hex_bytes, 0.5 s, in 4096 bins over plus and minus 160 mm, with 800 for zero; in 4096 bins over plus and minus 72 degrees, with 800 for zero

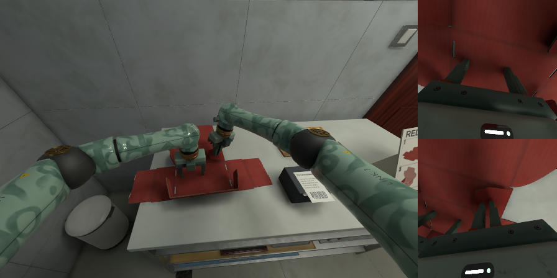R 35 487 458, -21 98 -4, 81 20 55, 10. L -70 501 353, 0 100 0, 99 0 15, 78. Base. Head -4 41. Camera 1316, 0 66 75, 100 0 0

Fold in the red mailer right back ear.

84E78F4A179476F4817718017FC803800800800471800800800800800
